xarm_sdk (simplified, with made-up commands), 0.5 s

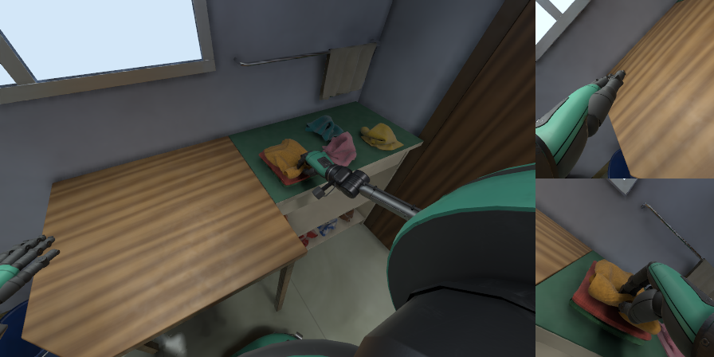R 525 -428 848, 58 2 -82, 82 3 58, 2, tips 10 39 123, 21 55 126, 4 57 127, -13 48 122, -28 50 109. L 435 291 892, 20 -4 -98, -94 25 -21, 29, tips 56 -104 74, 27 -144 97, 4 -153 102, -18 -145 97, -40 -122 85. Base. Head -29 43. Camera 97 -40 1373, 60 -35 -72, -48 -88 3
right.set_servo_cartesian([525.2, -428.2, 847.8, 144.8, 0.0, 92.1])
right.set_gripper_position(16)
right.move_thumb(10.0, 39.5, 123.3)
right.move_index(20.8, 55.2, 126.0)
right.move_middle(4.2, 57.2, 126.6)
right.move_ring(-12.8, 48.1, 121.5)
right.move_little(-28.0, 50.0, 109.4)
left.set_servo_cartesian([434.5, 290.9, 891.6, -168.0, 0.6, -104.8])
left.set_gripper_position(261)
left.move_thumb(56.1, -103.9, 74.2)
left.move_index(27.0, -143.6, 97.1)
left.move_middle(4.5, -153.1, 102.0)
left.move_ring(-18.1, -144.7, 97.2)
left.move_little(-40.2, -122.5, 85.5)
base.move(0.0, 0.0, 0.0)
head.move(-28.6, 43.0)

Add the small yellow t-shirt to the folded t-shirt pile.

right.set_servo_cartesian([524.5, -429.0, 851.6, 145.1, 0.0, 92.1])
right.set_gripper_position(0)
right.move_thumb(15.9, 42.5, 121.3)
right.move_index(20.4, 56.2, 124.0)
right.move_middle(4.2, 60.2, 124.6)
right.move_ring(-12.8, 57.9, 121.5)
right.move_little(-29.0, 60.0, 110.4)
left.set_servo_cartesian([434.6, 290.9, 891.7, -168.0, 0.6, -104.8])
left.set_gripper_position(258)
left.move_thumb(55.8, -104.2, 74.5)
left.move_index(26.9, -143.8, 97.3)
left.move_middle(4.8, -152.5, 102.5)
left.move_ring(-18.1, -144.8, 97.2)
left.move_little(-40.3, -122.5, 85.5)
